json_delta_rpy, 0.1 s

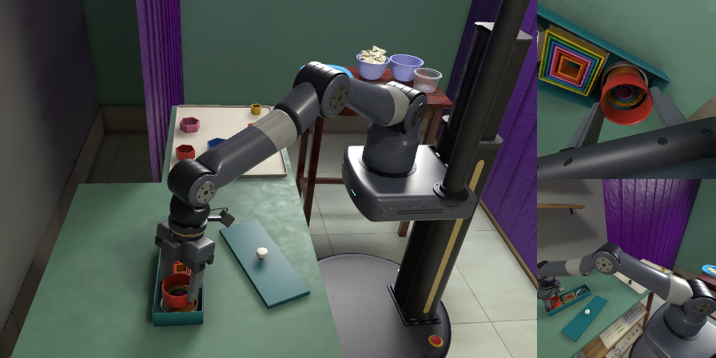R 630 422 64, 15 13 -98, -69 72 -1, 65. Base. Camera 581 1075 754, -14 -82 -56, -99 13 6

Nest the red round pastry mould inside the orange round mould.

{"arm": {"position": {"x": 0.6, "y": -0.4, "z": -2.3}, "rotation": {"roll": 0.4, "pitch": -0.1, "yaw": 0.1}, "grip": 0.56}}
